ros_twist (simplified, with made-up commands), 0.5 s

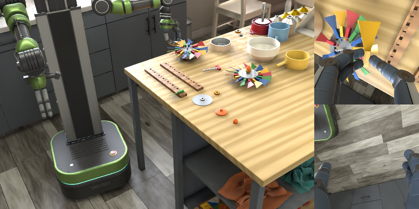R 659 -171 1046, 0 0 -100, 100 0 0, 126, tips 0 -75 146, 12 74 147, -12 74 147. L 176 578 953, 4 38 -92, 43 -84 -33, 7, tips 0 13 145, 12 -12 146, -12 -12 147. Base. Camera 1911 -129 1810, -78 26 -56, 35 93 -6

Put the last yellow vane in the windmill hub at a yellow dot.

right_twist: {linear: {x: 0.000, y: 0.000, z: 0.000}, angular: {x: 0.00, y: 0.00, z: 0.00}}
right_gripper: {position: 0.126}
right_thumb: {thumb_x: 0.000, thumb_y: 0.000, thumb_z: 0.000}
right_index: {index_x: 0.000, index_y: 0.000, index_z: 0.000}
right_middle: {middle_x: 0.000, middle_y: 0.000, middle_z: 0.000}
left_twist: {linear: {x: -0.079, y: 0.128, z: -0.001}, angular: {x: -0.14, y: -0.49, z: 1.40}}
left_gripper: {position: 0.000}
left_thumb: {thumb_x: 0.000, thumb_y: 0.000, thumb_z: 0.000}
left_index: {index_x: 0.000, index_y: 0.000, index_z: 0.000}
left_middle: {middle_x: 0.000, middle_y: 0.000, middle_z: 0.000}
cmd_vel: {linear: {x: 0.000, y: 0.000}, angular: {z: 0.000}}
